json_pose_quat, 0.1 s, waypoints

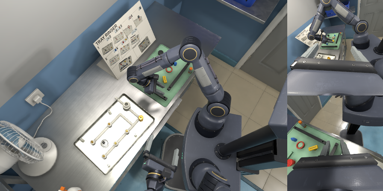R 361 -260 129, -73 -8 -68, -11 99 0, 33. L 321 99 376, -9 -94 -33, -92 21 -34, 110. Camera 390 261 1217, 6 -39 -92, -98 -20 2
{"right": {"position": [0.361, -0.260, 0.129], "rotation": [0.399, 0.052, -0.915, 0.020], "gripper": 0.033}, "left": {"position": [0.321, 0.099, 0.376], "rotation": [0.349, 0.429, -0.695, 0.459], "gripper": 0.110}}

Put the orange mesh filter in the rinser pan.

{"right": {"position": [0.323, -0.316, 0.128], "rotation": [0.393, 0.159, -0.903, 0.067]}, "left": {"rotation": [0.348, 0.429, -0.696, 0.459]}}
